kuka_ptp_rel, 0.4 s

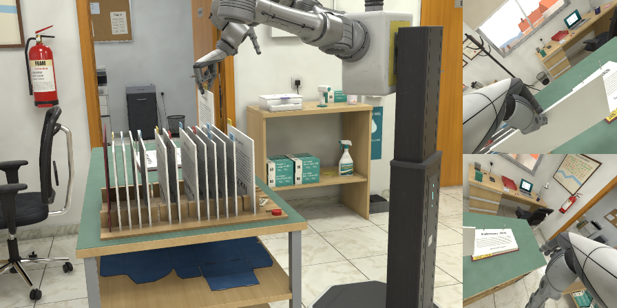R joints 101 32 -61 96 -111 99 -98, 558 77 1283, 0 0 -100, 100 0 0, 104, tips 9 -10 133, 25 112 135, 7 113 135, -11 113 131. L joints 83 91 -76 124 -116 92 -78, 514 399 1162, 3 4 -100, -65 -76 -5, 0, tips 17 -44 134, 18 -58 135, 7 -49 68, -11 -46 60. Torso joints 830. Base. Camera -583 1764 1333, 57 -79 -23, -81 -58 -3

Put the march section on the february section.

R: PTP_REL {A1 0.01, A2 -0.11, A3 -0.05, A4 0.03, A5 -0.05, A6 0.03, A7 0.12}
L: PTP_REL {A1 1.89, A2 -16.14, A3 -2.90, A4 -10.67, A5 -14.94, A6 7.16, A7 3.61}
